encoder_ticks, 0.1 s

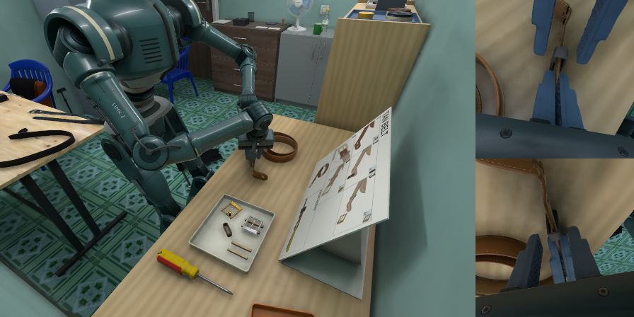R joints 44 16 -51 84 -118 94 114, 448 -27 50, -16 30 -94, -90 -44 1, 30. L joints 51 38 -89 103 -135 26 11, 433 2 24, 33 -68 -66, -90 -43 0, 3. Torso joints 434. Base. Camera 650 -655 568, -30 72 -63, 92 38 -1
2548,2228,1462,3000,702,3122,3343,30,2629,2486,1032,3223,513,2349,2179,3,434,0,0,2048

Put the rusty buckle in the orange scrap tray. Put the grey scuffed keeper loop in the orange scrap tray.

2539,2227,1456,2987,695,3105,3332,30,2629,2486,1032,3223,513,2349,2179,0,434,0,0,2048
